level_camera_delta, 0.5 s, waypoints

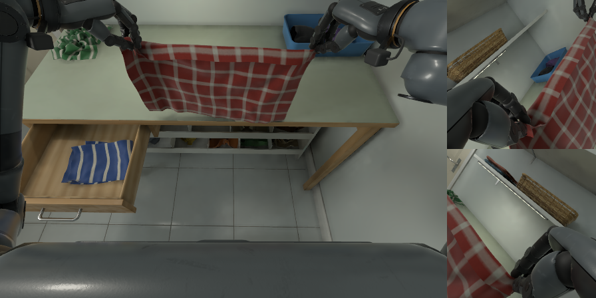R 211 275 420, -18 90 39, -38 -43 82, 0, tips 16 42 122, 24 54 126, 6 53 124, -13 48 121. L -208 275 418, 22 94 25, -61 33 -72, 0, tips 15 -51 121, 25 -61 125, 6 -66 124, -14 -59 121. Base. Head 0 60. Camera 1371, 0 87 50, 100 0 0

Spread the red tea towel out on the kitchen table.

R500500500500500500500t504523489i498481492m500492496r500500500 L500500500t506479489i499516494m500505498r500500500 B500500500
